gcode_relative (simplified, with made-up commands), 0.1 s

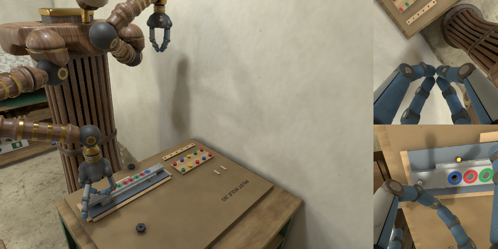R 454 -343 120, 1 0 -100, 88 47 0, 16, tips 0 -18 162, 121 0 175, 0 18 162, -121 0 174. L 289 252 622, 0 0 -100, 0 -100 0, 10, tips 0 14 179, 14 0 178, 0 -15 179, -14 0 178. Base. Camera 1169 -782 867, -49 74 -46, 82 57 4

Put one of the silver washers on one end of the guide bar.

T1 G91 G1 X-10.7 Y-6.0 Z1.9 A0.3 B0.0 C1.7 S1.4
T2 G91 G1 X-0.3 Y-0.1 Z0.1 A0.0 B0.0 C0.0 S9.8
